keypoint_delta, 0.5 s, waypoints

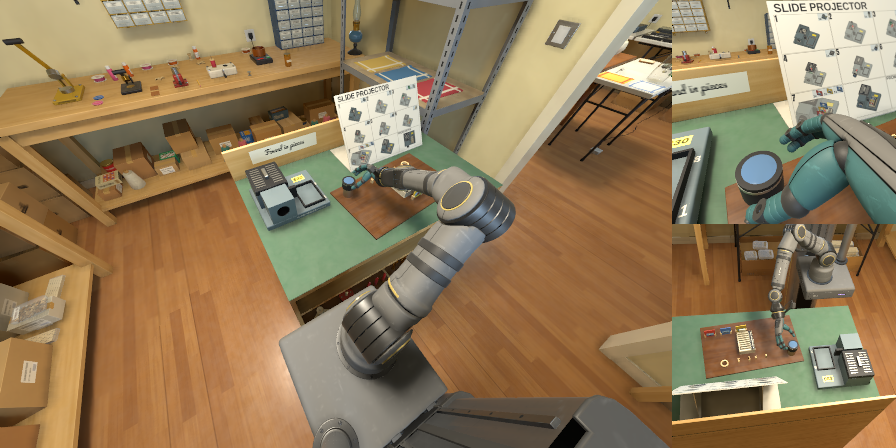R 70 551 638, -74 67 11, 15 0 99, 70, tips 13 -2 104, 20 81 105, 6 81 105. Base. Camera 641, 0 79 62, 100 0 0

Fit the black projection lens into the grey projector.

R481517503500501496502501505t500500500i500500500m500500500 B500500500
